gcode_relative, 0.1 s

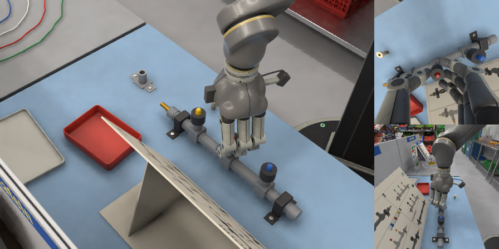R 600 -315 102, 3 2 -100, 74 67 3, 27, tips 0 -24 175, 30 16 176, 0 26 178, -30 17 176. Camera 1212 -143 865, -60 -27 -76, -43 90 3

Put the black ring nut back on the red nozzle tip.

G91 G1 X0.5 Y0.6 Z0.0 A-0.4 B0.1 C-11.9 S11.6
